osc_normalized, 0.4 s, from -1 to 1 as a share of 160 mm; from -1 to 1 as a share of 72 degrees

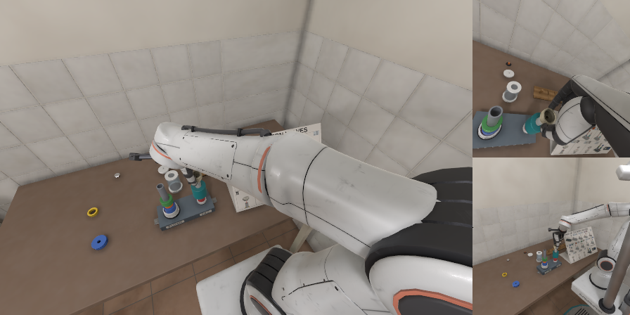R 472 85 208, -1 0 -100, 90 -43 -1, 21, tips 22 37 177, 22 97 179, 9 61 105, -14 57 94, -30 55 85. Base. Camera 15 125 737, 64 -28 -71, -40 -92 0

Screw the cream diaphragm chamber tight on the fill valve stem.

[-0.001, -0.004, -0.004, -0.003, 0.001, -0.128, 0.93, 0.004, 0.048, -0.011, 0.005, -0.053, -0.017, 0.000, 0.001, -0.037, 0.000, 0.002, -0.034, 0.003, 0.009, -0.030, 0.000, 0.000, 0.000]
